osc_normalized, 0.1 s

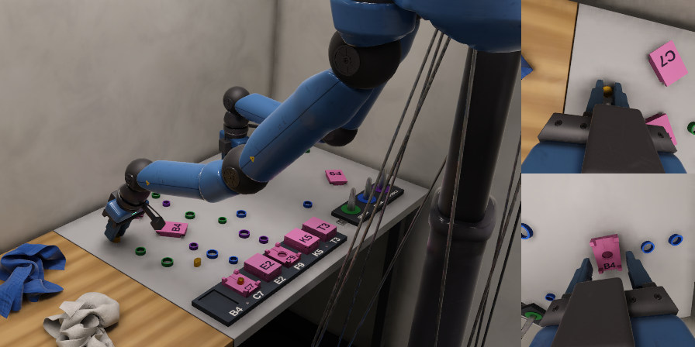R 502 -369 43, 0 0 -100, 83 -56 0, 63. L 670 8 25, 44 -16 -88, -34 -94 1, 20. Base. Camera -97 1286 966, 27 -85 -46, -94 -33 5

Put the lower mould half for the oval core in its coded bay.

[0.000, 0.000, 0.000, 0.000, 0.000, 0.000, -0.34, -0.015, -0.001, 0.048, 0.000, 0.001, -0.007, 0.76, 0.000, 0.000, 0.000]
